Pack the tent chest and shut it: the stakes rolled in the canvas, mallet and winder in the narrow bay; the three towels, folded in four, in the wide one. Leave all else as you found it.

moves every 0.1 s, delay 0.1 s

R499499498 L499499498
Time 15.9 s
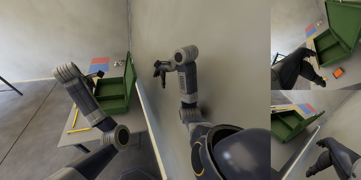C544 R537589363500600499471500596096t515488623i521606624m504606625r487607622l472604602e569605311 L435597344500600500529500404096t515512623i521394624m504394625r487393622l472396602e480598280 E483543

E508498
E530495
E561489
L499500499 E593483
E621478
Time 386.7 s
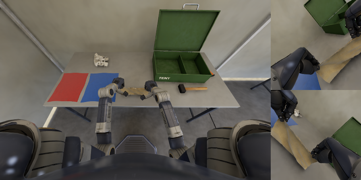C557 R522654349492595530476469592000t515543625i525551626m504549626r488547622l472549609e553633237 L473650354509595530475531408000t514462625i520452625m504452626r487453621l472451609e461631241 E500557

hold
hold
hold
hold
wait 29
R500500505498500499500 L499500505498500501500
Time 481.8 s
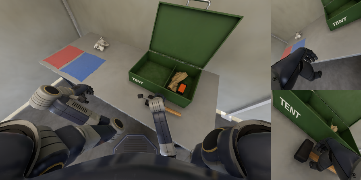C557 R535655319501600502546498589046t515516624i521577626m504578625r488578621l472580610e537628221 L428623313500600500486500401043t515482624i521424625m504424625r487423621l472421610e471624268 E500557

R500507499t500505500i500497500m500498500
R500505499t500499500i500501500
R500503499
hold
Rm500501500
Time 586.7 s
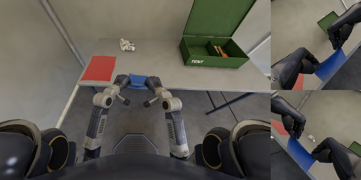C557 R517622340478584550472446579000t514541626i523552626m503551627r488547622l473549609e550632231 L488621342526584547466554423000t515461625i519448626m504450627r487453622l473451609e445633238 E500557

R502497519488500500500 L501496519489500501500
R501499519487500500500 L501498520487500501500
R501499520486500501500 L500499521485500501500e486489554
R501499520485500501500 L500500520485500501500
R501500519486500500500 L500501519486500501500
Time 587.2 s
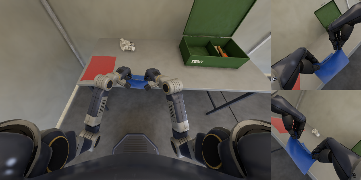C557 R518621350477593528473467590000t514541626i523552626m503551627r488547622l473549609e560630259 L488621353525594525465533412000t515461625i519448626m504450627r487453622l473451609e438629265 E500557

R501504517488500500500 L501503517488500501500
R501507515489500501500 L501506515489500500500
R502511514489500501500 L500510514490500500500
R501514514490500500500 L500514514491500501500
R501516514491500500500 L500516513491500501500
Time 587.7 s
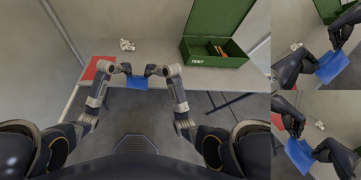C557 R518624358476597507473486595000t514541626i523552626m503551627r488547622l473549609e563626272 L489624360524597505465514407000t515461625i519448626m504450627r487453622l473451609e437623277 E500557

R501516513492500500500 L500516513491500500500
R501516513492500500500 L500516513492500500500
R501516513493500500500 L500515513493499501500
R501515513493500500500 L500514514493499501500
R501514514493500500500e503489516 L501514514493500500500
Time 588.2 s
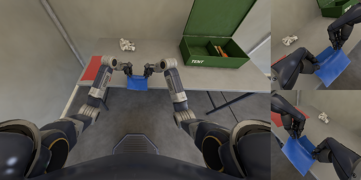C557 R518633365475597491473502596000t514541626i523552626m503551627r488547622l473549609e563621281 L489633367523597489465498406000t515461625i519447626m504450627r487453622l473451609e438618286 E500557

R501514515494500500500 L500514514494500500500
R502514515494500500500 L500514514494500500500
R501513513494500500500 L500512514494500501500
R501512512495500501500 L500511513495500501500
R501510510497500500500 L500509510497500500500t502476491
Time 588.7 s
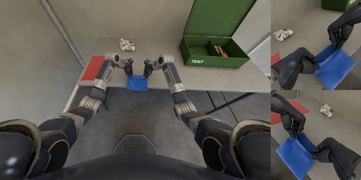C557 R519642373475594477474516595000t514541626i523552626m503551627r488547622l473549609e563614291 L490641376523594475465484408000t515461625i519447626m504450627r487453622l473451609e441610295 E500557

R501508507498500500500 L500507506498500500500
R501504503499500500500 L500504503
hold
L499499499
hold
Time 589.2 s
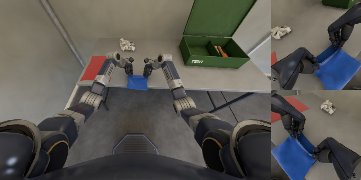C557 R519644376474593474473519594000t514541626i523552626m503551627r488547622l473549609e562612293 L490644378523593472465481408000t515460625i519447626m504449627r487453622l473451609e442608297 E500557

hold
R500500499
hold
R500501501499500500500 L500501501499500500500
R500503503 L500502503498500500500
R501504505498500500500 L500504505498500500500
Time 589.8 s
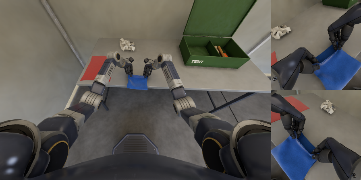C557 R519645377474593473474520594000t514541626i523552626m503551627r488547622l473549609e562611293 L490645379523593471465480409000t515460625i519447626m504449627r487453622l473451609e443607298 E500557

R501505506497500500500 L500505506498500500500
R500505506497500500500 L499505507497500501500
R501505506498500500500 L499505507497500501500
R501504505498500500500 L500504505498500500500
R501503504 L500503503499500500500
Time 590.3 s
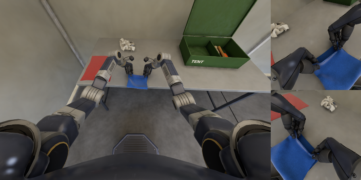C557 R519648380474591468473525593000t514541626i523552626m503551627r488547622l473549609e560607298 L490648383522591466465475410000t515460625i519447626m504449627r487453622l473451609e445601303 E500557

hold
hold
R500499499500500499500
R500499499
L499499499
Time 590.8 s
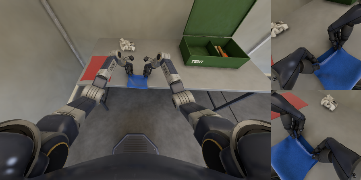C557 R519649381474591468474526593000t514541626i523552626m503551627r488547622l473549609e560606299 L490648383522591466465475410000t515460625i519447626m504449627r487453622l473451609e446600303 E500557

Rt503525491i497485494 Lt502477491
Rt502518494i497489496m501494496r500502500l499502500 L500499500t502483493i501511496m500506496r500497500l499498501
R500499500t501509497i497495498m501498497r500504500l500503500 Lt501492497i501504498m500501498r500495500l499495501
R500499501t501496499i498505500m501507499r500508500l499509500 L500499501t500503499i501494500m500493499r500492500l499491500
R499499502t501502498i499498499m501499498r500503500l500503500 L500499501t499500499i500499499m501497499l500495500
R499500502t502495498i499508498m501507498r500509500l500507500 L501499502t499507499i500494498m501491499r500492500l501493500
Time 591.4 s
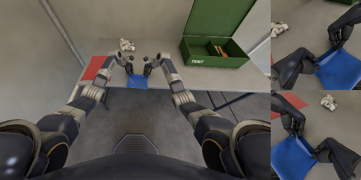C557 R519649382475591468474526593000t513538626i521552626m504554626r488553621l472555609e560605299 L490648384522591466465474410001t516461625i521444626m504446626r487447622l472445609e446599304 E500557

R499499502t502500498i500506498m500501499r500503500l500502500 L501499502t499504500i500498499m500497500r500495500
R499499502t502493498i499515497m500509500r500509500l500507500 L501498502t500507500i500493500m500493500r500492500l501493500
R499499502t501496500i500507500m500503501r500504500 L501499501l500494500
R499499502t500492501i500507501m500507500r500508500l500507500 L501499501t500505500i500495500m500495500r500494500l500493500
R499498502t499493501i501504502m500507500r500507500l500508500 L501499502i500497500
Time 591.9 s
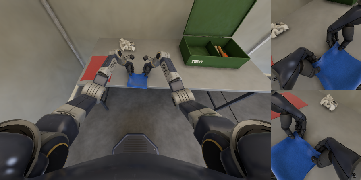C557 R519649383475591468474526593013t516533623i520563624m504560625r488561621l472561609e559604300 L490648386522591466465474410014t515468624i521438625m504438625r487438622l473437609e447597305 E500557

R499499502l500507500 L501499502t500505500i500496500m500495500r500495500l500495500
R499499503t500496500i500503500m500504500r500504500 L501498502
R500499503t500497500i500503500m500503500r500503500l500504500 L501498502t500505500i500496500m500496500r500496500l500496500
R500497502t500497500i500503500m500503500r500503500l500503500 L501498502i500496500m500497500r500497500l500497500
R499494501t500497500i500503500m500503500l500503500 L500494501t500503500m500497500r500497500l500497500
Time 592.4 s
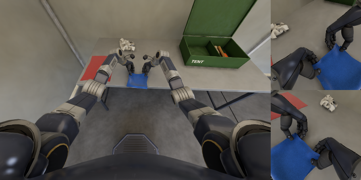C557 R519649385475591468474526593027t515526624i521568625m504568625r488569621l472570609e558602302 L491648388522591465465474410026t515474624i521433625m504432625r487432622l473430609e449594307 E500557

R499490501t500497500i500503500m500503500r500503500l500503500 L500490501t500503500i500497500m500497500r500497500l500497500
R500485501 L500485501i500498500
R500481501t500498500r500502500 L500481500t500502500i500498500m500498500r500498500l500498500
R500481501m500501500 L500481500
R500485500 L500485500
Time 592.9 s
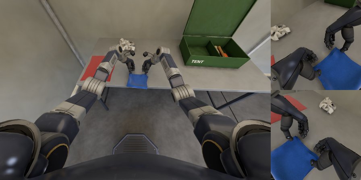C557 R518642387475591468474525593035t515522624i521572625m504572625r488573622l472574609e558599304 L491641389522591466465475410035t515478624i521428625m504428625r487428622l473426610e449591309 E500557

R500491499 L500491499
R500496499
hold
hold
hold
hold
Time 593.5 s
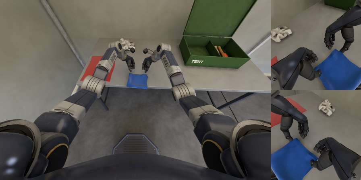C557 R518639387475591468474526593035t515522624i521572625m504572625r487573622l472574609e558598305 L492638390522591466465474410035t515478624i521428625m504428625r487427622l473425610e449590309 E500557

R499499498
R499499497 L500498497
hold
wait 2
R499497496503499498500i500501500l500501500 L498498497501500500500
R497496493507499497500t500499500m500501500r500501500 L496497496502500500500
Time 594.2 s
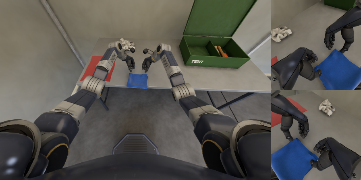C557 R518639387475591468474526593035t515522624i521572625m504572625r487573622l472574609e558599304 L492638389522591466465474410035t515478624i521428625m504428625r487427622l473425610e449591309 E500557

R496496490509499495500 L494496494504501500500
R495496488511499494500t500498500i500501500m500501500r500501500l500501500 L493495492505501501500
R493496486513499494500r500501500 L492495491505500501500
R493497485514499494500i500502500m500501500r500501500l500502500 L491494489506500501500
R493497484514500494500i500501500r500501500 L490494488507501501500e485517487
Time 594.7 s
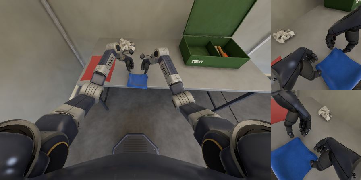C557 R516637382485598488474508596038t515520624i521573625m504573625r487574622l472576609e561611294 L488636386521594473465482408035t515478624i521428625m504428625r487427622l473425610e443601303 E500557

R493497483514500495500t500498500i500502500m500502500r500502500l501502500 L489494487507501501500
R493498482514501496500i500501500e504519476 L488494486507501500500
R493499482514501496500i500502500m500502500r500502500l500502500 L488494486507500500500
R492499482514501498500i500501500 L488494486508500501500
R493499482513501500500t501498500i500502500m500502500r500502500l500502500 L487494485508500501500
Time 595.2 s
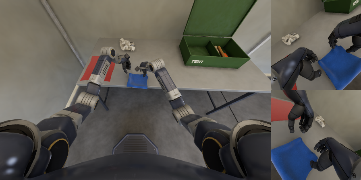C557 R513636374494599515475484595043t514518624i521576625m504576625r487576622l473578610e562622279 L482633380519597487464495407035t515478624i521428625m504428625r487427622l473425610e436611294 E500557

R493500481513501501500i500501500m500501500r500501500 L486495483508500501500
R493501480513501502500t500497500i500502500m500502500r500502500l500502500 L484495482508500501500
R493503477513501503500t500498500 L482494479509499501500
R492504475513501504500t500498500i500502500m500502500r500502500l500502500 L481494476509497501500
R491505474513501504500 L480495474510497501500
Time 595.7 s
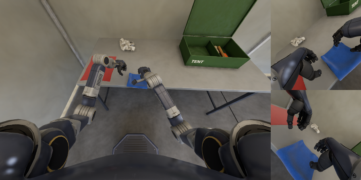C557 R509636365491593537477462590047t515516624i521578625m504578625r487578622l472581610e560629263 L474630373518598502465508407035t515478624i521428625m504428625r487427622l473425610e433619283 E500557

R491506475513502503500t500498500i500502500m500502500r500502500l500502500 L479495473511496500500
R492508476513502503500 L478495472510495500500
R492508478512501503500t500498500i500502500m500502500r500502500l500502500 L479495472510495501500
R493508483511500502500 L481496473509496502500
R495508488510500502500 L483497473508496501500
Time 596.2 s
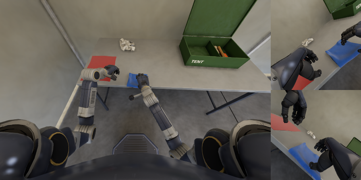C557 R504640353487579560483439577052t515513624i521581625m504581625r487581621l472584610e553632234 L461627358515596525474528408035t515478624i521428625m504428625r487427622l473425610e437631257 E500557

R497509492508501502500t500499500r500501500 L486498475508496500500
R497510495507501501500t500499500i500501500m500501500 L488498477508497501500
R499512498506500501500 L489499478507497501500
R498513498506500501500 L490499478507496500500
R497514498505500501500 L491498478507496500500
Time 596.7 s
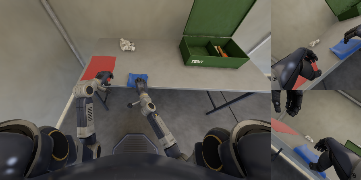C557 R502645350485570570485428568054t515512624i521582625m504582625r487582621l472584610e550631227 L454626345512591540479542411035t515478624i521428625m504428625r487427622l473425610e448633236 E500557

R497514498504500501500t500499500r500501500l500501500 L491498478506497501500
R499513498504500501500 L492499480505498500500
R499511499503499501500 L492500482504498500500
R499508502 L492500485
R500507506 L492500487
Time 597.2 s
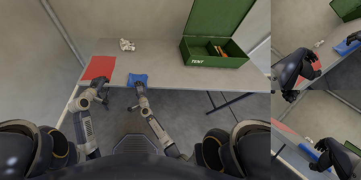C557 R501652350483565575486424563055t515511624i521582625m504582625r487583621l472585610e552632229 L449626335509586549484550415035t515478624i521428625m504428625r487427622l473425610e459629223 E500557

R501505509 L494500489
R502503512 L496500491
R501501513 L498499494
R501500512 L499499495
R501499510
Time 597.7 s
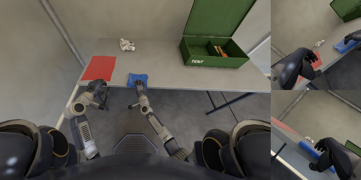C557 R501654356483564575486424563055t515511624i521582625m504582625r487583621l472585610e554633236 L446625331509587549484550415035t515478624i521428625m504428625r487427622l473425610e461628220 E500557

R501498508 L501500497
R500496504501500500500
R500496501t500501500r500499500l500499500 L500499498
R500494499
R500492499m500499500
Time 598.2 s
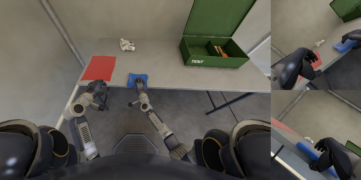C557 R501653360483564575486423563055t515512624i521582625m504582625r487583621l472585610e554633239 L446625330509587549484550415035t515478624i521428625m504428625r487427622l473425610e462628220 E500557

R500492499
R501493499
hold
hold
R500499500
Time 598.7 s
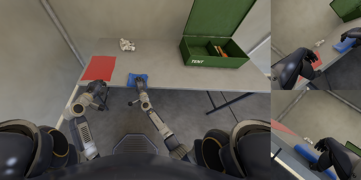C557 R501650359483564575486423562054t515512624i521582625m504581625r487582621l472584610e554633238 L446625330509587549484550415035t515478624i521428625m504428625r487427622l473425610e462628220 E500557

hold
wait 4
L501500499
R501500500
hold
hold
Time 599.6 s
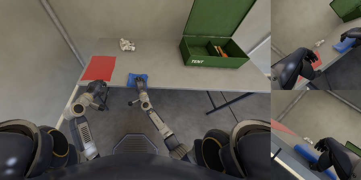C557 R501650360483564575486423563054t515512624i521582625m504581625r487582621l472584610e554633238 L446626330509587549484550415035t515478624i521428625m504428625r487427622l473425610e462628219 E500557

R500499499
hold
R500498499i500499500r500499500l500499500
R500497499
R500496499t500502500m500499500r500494500l500494500
R500496498t501508500i499496500m500498500
R501496498t500502500i500499500m500499500r500496500
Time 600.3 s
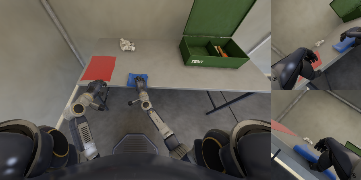C557 R501649360483564575486423563051t515514624i521580625m504580625r487577622l472579610e554633238 L446626330509587549484550415035t515478624i521428625m504428625r487427622l473425610e462628219 E500557

R501497499t500508500i500495500m500497500r500497500l500497500
R500498499t500499500i500499500m500499500l500498500
R500498499499500500500t500506500i500496500m500498500r500497500l500498500
Rt500501500m500497500r500499500
R501499499499500500500t500503500m500499500r500498500l500498500
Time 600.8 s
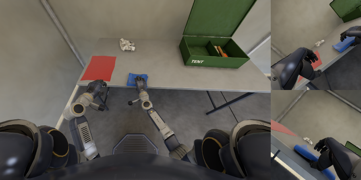C557 R502648359483565574486424563041t515520624i521576625m504578625r487574622l472576610e554633238 L446626330509587549484550415035t515478624i521428625m504428625r487427622l473425610e462628219 E500557

Rt500508498i500495499m500497499r500497500l500497500
R501500499499500500500t500503500i500496500m500495500
Rt500503500i500495500r500496500l500496500
R501501498499500499500t500501501i500496500m500496500
R500501498498500499500t500502500i500495500m500495500r500495500l500495500
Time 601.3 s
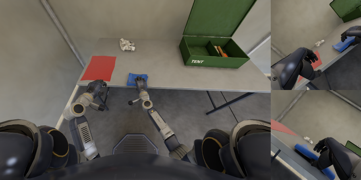C557 R502648359483566573486425565032t515524624i521570625m504572625r487570621l472572610e554633238 L446626330509587549484550415035t515478624i521428625m504428625r487427622l473425610e462628219 E500557

R500501499t500503500i500496500m500495500
R500501499499500500500t500504500i500496500m500495500r500495500l500495500
R501502498i500496500m500495500
R501502498t500503500i500496500m500495500r500495500l500495500
R501502498499500500500t500504500i500496500m500495500
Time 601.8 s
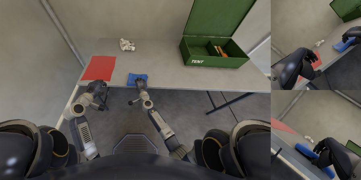C557 R502649359484568572485427566021t515529624i521564625m504565625r487564622l472566610e554633237 L446626330509587549484550415035t515478624i521428625m504428625r487427622l473425610e462628219 E500557

R501501498i500495500m500495500r500495500l500495500
R501501497t500504500i500496500m500495500
R500502497t500504500i500495500m500495500r500496500l500496500
R500501498499500500500t500504500m500496500
R500501498t499504500i500495500m500495500r500495500l501494500
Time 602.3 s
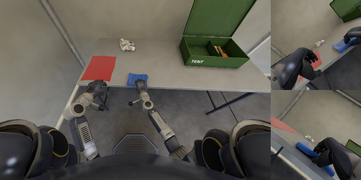C557 R502651358484569570485428568007t516534624i521557625m504557625r487557622l472559610e554633237 L446626330509587549484550415035t515478624i521428625m504428625r487427622l473425610e462628220 E500557

R500501498t499504500i500495500m500495500r500495500l501494500
R501501498t500504500i500495500m500495500r500495500l500494500
Rt500505500i500494499m500495500r500495500l500494499
Rt500507500i500493499m500494500r500495500
Rt500505499i500495499m500498499r500496500
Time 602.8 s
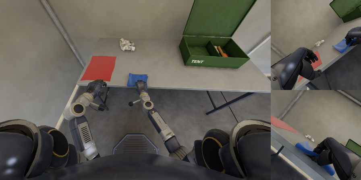C557 R503651357484569570485428568002t515535626i522553626m504551627r487550622l472550609e554633236 L446626330509587549484550415035t515478624i521428625m504428625r487427622l473425610e462628219 E500557

Rt501515495i499491497m500495497
Rt502524492i498488495m501493496
Rt503528490i498485494m501491496
hold
hold
hold
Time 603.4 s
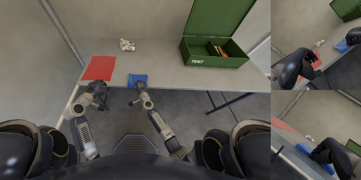C557 R503651357484569570485428568000t515536626i524550626m504552627r487547622l472549609e554633236 L446626330509587549484550415035t515478624i521428625m504428625r487427622l473425610e462628219 E500557

hold
R500494501499501500500
R501488503498500500500
R501483505497500500500
R502479507496500500500
R501478507495500500500
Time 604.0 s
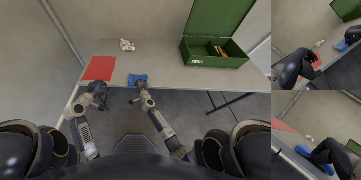C557 R503646359484572568486430570000t515536626i524550626m504552627r487547622l472549609e554633239 L446626330509587549484550415035t515478624i521428625m504428625r487427622l473425610e462628219 E500557

R501478508495500500500
R500479508495500500500
R501479509496500500500
R502478510496499500500
R503478511495499500500
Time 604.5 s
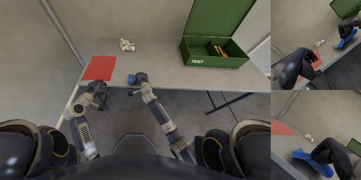C557 R503635364484578561486437576000t515536626i524550626m504552627r487547622l472549609e556632250 L446626330509587549484550415035t515478624i521428625m504428625r487427622l473425610e462628219 E500557

R502478511495500500500e509494530
R502479511495500500500
R503479510495500500500
R503479508496500501500
R503479506
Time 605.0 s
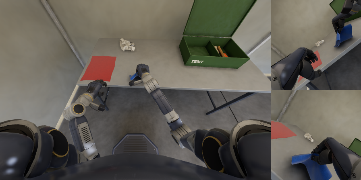C557 R504625369484583554485444582000t515536626i524550626m504551627r487547622l472549609e560629263 L446626330509587549484550415035t515478624i521428625m504428625r487427622l473425610e462628219 E500557

R504480504499501500500
R506480501
R509481498499501500500
R512481497
R514481497500501500500
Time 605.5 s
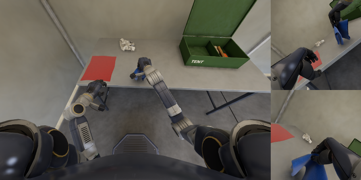C557 R508613371484584551486447583000t515536626i524550626m504551627r487547622l472549609e562626271 L446626330509587549484550415035t515478624i521428625m504428625r487427622l473425610e462628219 E500557

R515482497500502499500
R514484497
R512487497
R509490497500501500500
R505494497
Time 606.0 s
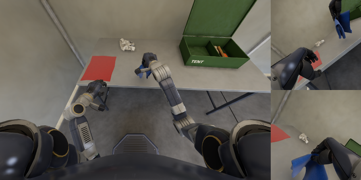C557 R515605370486584552488447584000t515536626i524550626m504551627r487547622l472549609e563625274 L446626330509587549484550415035t515478624i521428625m504428625r487427622l473425610e462628219 E500557

hold
hold
hold
hold
hold
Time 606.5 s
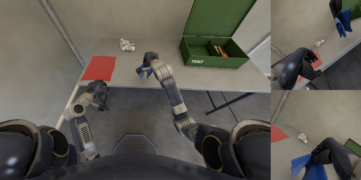C557 R516604370486584552488447584000t515536626i524550626m504551627r487547622l472549609e563625274 L446626330509587549484550415035t515478624i521428625m504428625r487427622l473425610e462628219 E500557

hold
hold
hold
hold
hold
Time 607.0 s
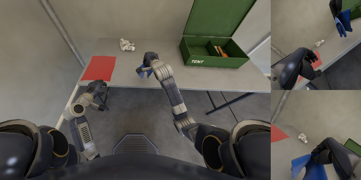C557 R516604370486584552488447584000t515536626i524550626m504551627r487547622l472549609e563625274 L446626330509587549484550415035t515478624i521428625m504428625r487427622l473425610e462628219 E500557

hold
hold
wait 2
R500496499e503496501 L500496499e502497502
R500489499e503489501 L500490499e502490502
R501482499e501482500 L500482499e501483501
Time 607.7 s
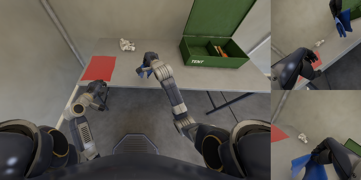C557 R516604370486584552488447584000t515536626i524550626m504551627r487547622l472549609e564624274 L446625330509587549484550415035t515478624i521428625m504428625r487427622l473425610e463627220 E500557

R500476499e500478501 L500476499e499480502
R500473499e501477503 L500473499e497480503
R499474499e501478503 L500475499e498480502
R500477499e500479501 L500477500e499480501
R500479499e500479499 L500479500e499479501
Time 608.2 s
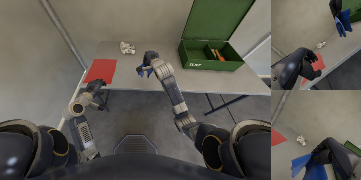C557 R516602370486584552488447584000t515536626i524550626m504551627r487547622l472549609e564624275 L446624330509587549484550415035t515478624i521428625m504428625r487427622l473425610e462628220 E500557

R500479499e501479499 L500479499e500479500
R500479499e501479500 L500479498e500479500
R500481499e500481498 L500481499e501479499
R500488499e499485495 L500488499e502481497
Re500493496
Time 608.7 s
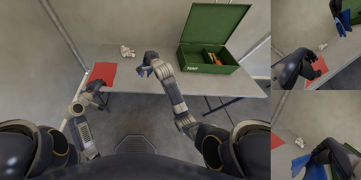C557 R516603370486584552488447584000t515536626i524550626m504551627r487547622l472549609e564624274 L446625330509587549484550415035t515478624i521428625m504428625r487427622l473425610e462627220 E500557

hold
R500499499
hold
hold
hold
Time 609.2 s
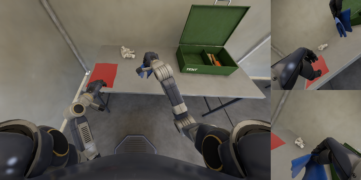C557 R516604370486585552488447584000t515536626i524550626m504551627r487547622l472549609e564625274 L446626330509587549484550415035t515478624i521428625m504428625r487427622l473425610e463628219 E500557

hold
B502497501
B507491502
B512484502
B516477503
